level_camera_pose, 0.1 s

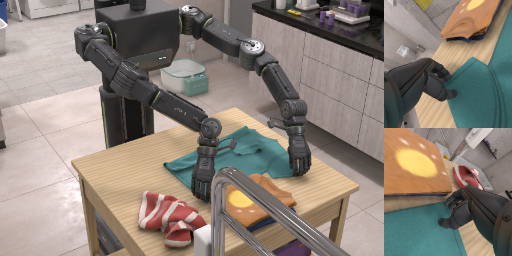R 43 942 1224, 0 100 3, -21 3 -98, 33, tips 12 16 105, 18 62 105, 4 62 105, -10 63 102, -23 65 92. L 334 942 1347, 0 100 2, -14 -2 99, 28, tips 12 -19 104, 17 -59 105, 3 -59 105, -10 -60 102, -23 -62 92. Base. Camera 1776, 0 50 87, 100 1 0
R511736556500600503479503402033t500500500i500500500m500500500r500500500l500500500 L584735587500600502486498599028t500500500i500500500m500500500r500500500l500500500 B500500500

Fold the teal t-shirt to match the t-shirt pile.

R511736557500600504479504402022t501510499i500494500m500498500r500493500l500493500 L584736588499600503486497599021t501492499i500503499m501502500r500506500l500506500
